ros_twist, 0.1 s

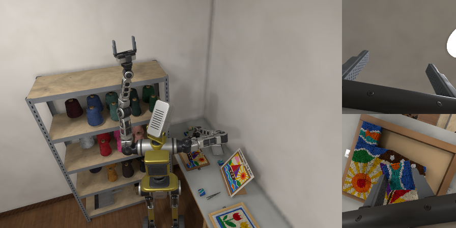R 286 -303 89, -28 24 -93, 66 75 0, 47. L 111 142 1155, -8 -5 100, -58 81 -1, 110. Base. Camera -1083 -97 1473, 82 -1 -58, -3 -100 -3

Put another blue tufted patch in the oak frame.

right_twist: {linear: {x: -0.125, y: 0.093, z: -0.013}, angular: {x: 0.00, y: 0.06, z: 1.61}}
right_gripper: {position: 0.043}
left_twist: {linear: {x: 0.000, y: 0.000, z: 0.000}, angular: {x: 0.00, y: 0.00, z: 0.00}}
left_gripper: {position: 0.110}
cmd_vel: {linear: {x: 0.000, y: 0.000}, angular: {z: 0.00}}
